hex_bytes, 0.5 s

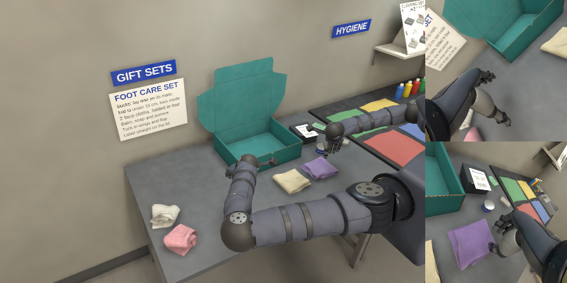R 509 893 1129, 0 100 0, 46 0 89, 30, tips 15 24 124, 21 69 125, 4 69 125, -13 70 122, -28 72 110. L 84 845 877, 0 100 0, 25 0 -97, 96, tips 15 13 123, 21 -106 124, 4 -106 125, -13 -107 121, -27 -101 104. Base. Camera 1809, -2 58 81, 100 3 0

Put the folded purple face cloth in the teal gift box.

7B78427FB80A7F7779AFA800800800800800800800800800800800800800800800800800800800800800000800800800800800800800800800800800800800800800800800800
